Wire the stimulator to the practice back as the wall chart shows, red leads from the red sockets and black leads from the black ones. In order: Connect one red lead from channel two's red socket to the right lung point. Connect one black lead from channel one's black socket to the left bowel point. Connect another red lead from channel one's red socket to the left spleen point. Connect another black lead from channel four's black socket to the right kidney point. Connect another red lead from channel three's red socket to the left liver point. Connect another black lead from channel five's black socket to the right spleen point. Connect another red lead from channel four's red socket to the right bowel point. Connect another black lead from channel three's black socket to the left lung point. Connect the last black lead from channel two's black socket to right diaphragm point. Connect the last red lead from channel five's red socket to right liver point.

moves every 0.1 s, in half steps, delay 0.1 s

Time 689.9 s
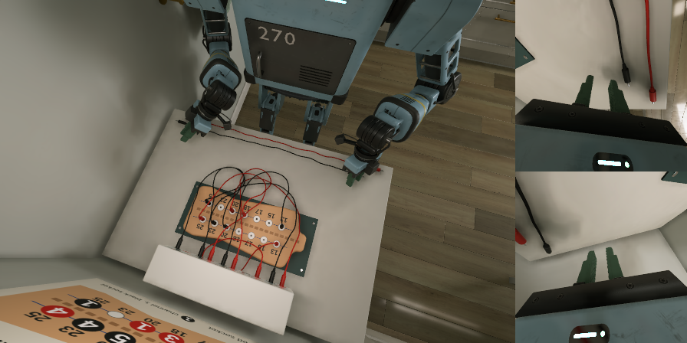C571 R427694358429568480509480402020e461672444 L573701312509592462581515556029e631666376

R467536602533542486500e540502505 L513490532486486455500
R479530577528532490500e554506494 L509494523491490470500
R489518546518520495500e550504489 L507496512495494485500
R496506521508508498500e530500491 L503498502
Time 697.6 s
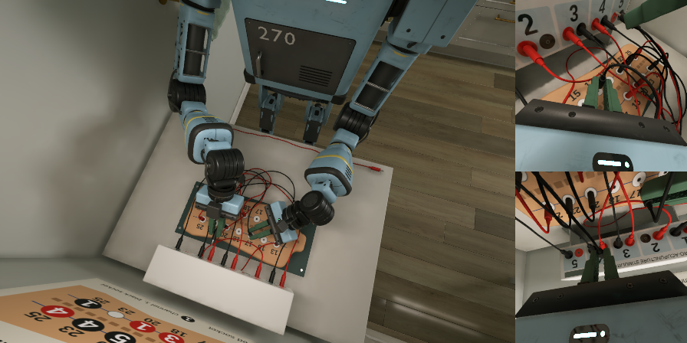C571 R466674268478573435595500468011e441657367 L488689267417549474470500595011e568672350

L500518500
L500522500499500502500
L499526502
hold
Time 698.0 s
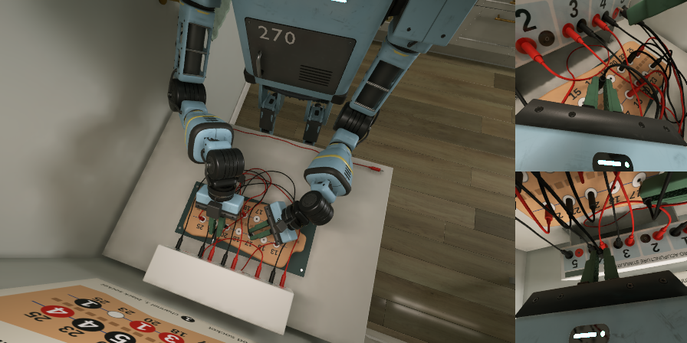C571 R466674268478573435595500468011e442657367 L488690267419552473469501595011e568671350

hold
L499522502
hold
L499518502
L499510502
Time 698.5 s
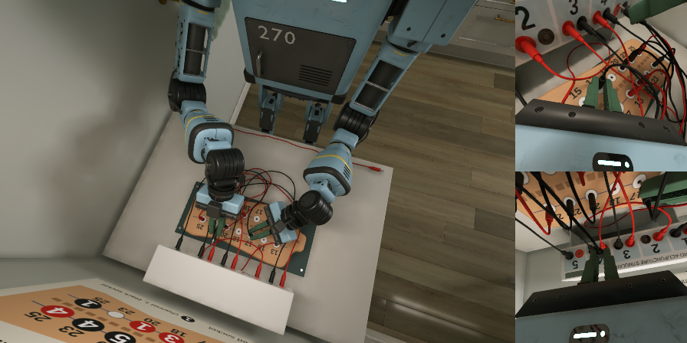C571 R466674268478573435595500468011e442657367 L488691266420553473469501595011e568671350

L499502502
L499494502
L499490502
L499494502
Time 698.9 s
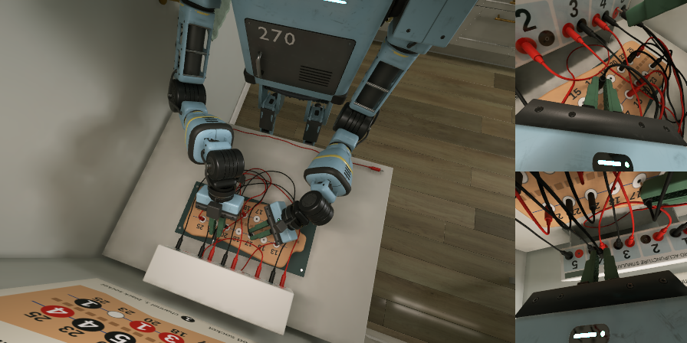C571 R466674268478573435595500468011e441657367 L488689267418551473469501595011e568672350

hold
hold
L500502500
L500502500501500498500
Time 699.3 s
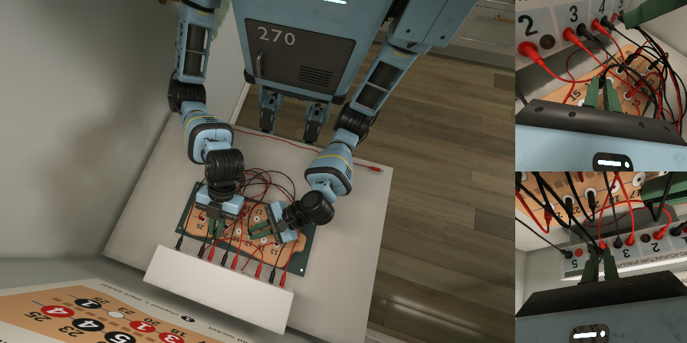C571 R466674268478573435595500468011e441657367 L488689267417549473470500595011e568672350

L498506499503500492500
L498508499505500484500
R500502500 L498508499508500481500
L498506499508500481500
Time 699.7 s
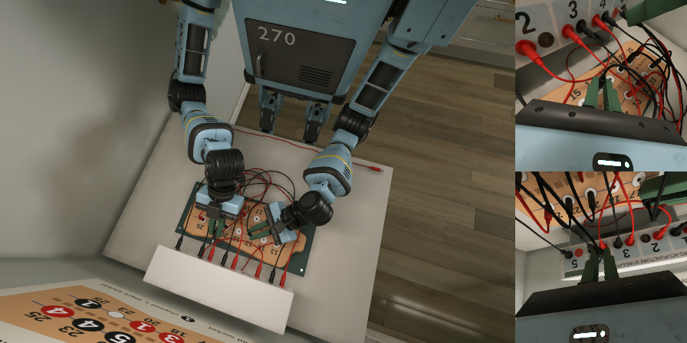C571 R466674268478573435595500468011e441657367 L488690266421556475470500595011e566670348

L497504501503500488500
hold
hold
hold
